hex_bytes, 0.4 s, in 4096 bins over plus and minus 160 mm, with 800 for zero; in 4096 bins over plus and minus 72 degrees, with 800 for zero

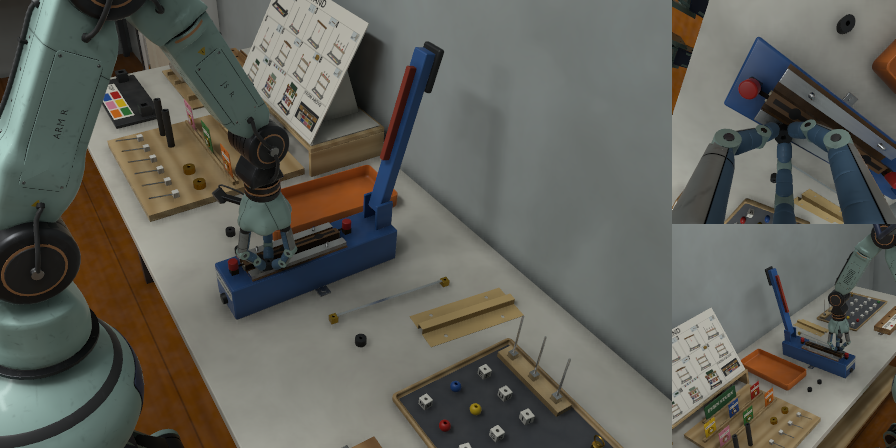R -120 762 859, 0 100 0, 83 0 56, 13, tips 0 -15 146, 13 6 145, -12 8 146. Base. Camera 863, 0 62 78, 100 0 0

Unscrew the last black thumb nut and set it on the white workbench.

8037FB7F87FF802262FFF8008008008008008007FA7F37FE800800800
